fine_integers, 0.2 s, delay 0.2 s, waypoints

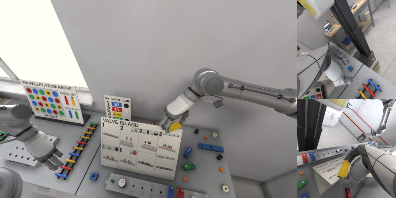R 460 -38 316, 2 0 -100, -56 83 -1, 59, tips 13 14 134, 26 88 135, 7 89 135, -12 47 60. L 257 463 202, 0 0 -100, 36 93 0, 45, tips 14 -20 134, 26 -81 136, 6 -81 135, -11 -44 71. Base. Head 11 43. Camera 136 17 768, 72 13 -69, 18 -98 0
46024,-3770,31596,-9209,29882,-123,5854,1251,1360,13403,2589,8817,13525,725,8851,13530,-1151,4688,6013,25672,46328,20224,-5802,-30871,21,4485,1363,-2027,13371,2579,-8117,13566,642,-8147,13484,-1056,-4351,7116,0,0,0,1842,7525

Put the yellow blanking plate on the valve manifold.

33315,-958,24839,-19925,24257,-37,4436,1357,3682,13077,2474,7678,13430,688,7704,13331,-1154,4693,6012,25627,46291,20240,-5800,-30868,14,4563,1317,-1967,13387,2600,-8155,13562,642,-8225,13472,-1055,-4351,7126,42,-6,6,1842,7525
